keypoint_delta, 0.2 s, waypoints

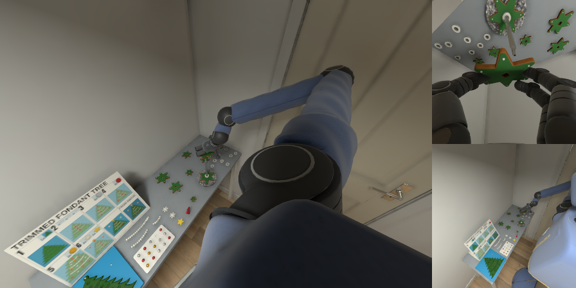R -58 646 631, -29 84 46, -91 -10 -40, 54, tips 0 -40 167, 15 42 169, -15 32 166. Base. Head -55 43. Camera 898, 0 68 73, 100 0 0

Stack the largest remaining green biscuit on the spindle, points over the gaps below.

R498504493484500492512502504t500507498i500490498m500500500 B500500500
